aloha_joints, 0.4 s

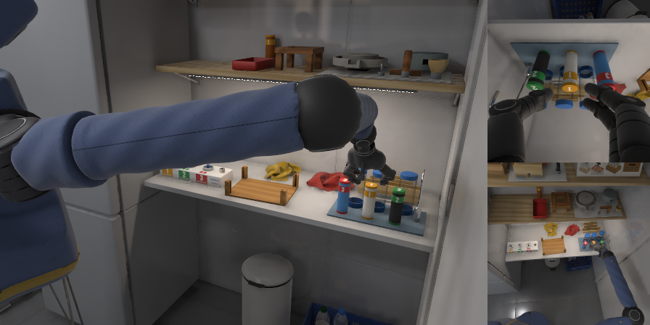R joints 111 52 -120 89 -37 0 19, 1026 -401 173, 63 22 -74, -33 94 0, 54, tips 0 -39 176, 15 37 178, -15 37 178. Torso joints 623. Base. Camera -46 -1044 652, 60 72 -34, 77 -64 0
[1.946, 0.915, -2.096, 1.546, -0.650, -0.004, 0.336, 0.35, 0.000, -0.039, 0.176, 0.015, 0.037, 0.178, -0.015, 0.037, 0.178, 0.623, 0.000, 0.000, 0.000]

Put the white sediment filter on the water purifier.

[1.886, 0.852, -2.122, 1.461, -0.566, 0.021, 0.325, 0.36, 0.000, -0.039, 0.176, 0.015, 0.038, 0.178, -0.015, 0.038, 0.178, 0.622, 0.000, 0.000, 0.000]
